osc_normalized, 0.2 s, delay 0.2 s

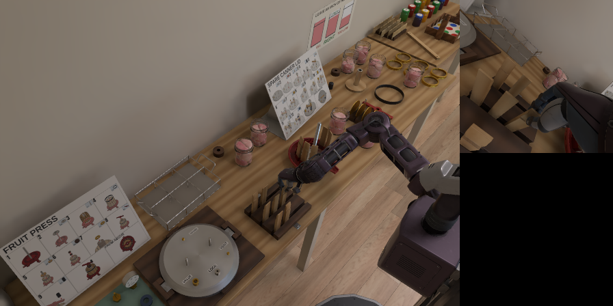R 539 -80 127, 0 0 -100, 100 -9 0, 5, tips 13 30 105, 20 47 106, 5 48 106, -8 34 55, -18 33 50. Base. Camera 105 755 1331, 44 -51 -74, -76 -65 0

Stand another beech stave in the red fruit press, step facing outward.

[-0.002, -0.004, 0.084, 0.000, 0.000, 0.000, 1.00, 0.005, 0.044, -0.009, -0.004, -0.019, -0.005, 0.000, 0.019, -0.004, 0.000, 0.000, -0.009, -0.003, 0.001, -0.009, 0.000, 0.000, 0.000]
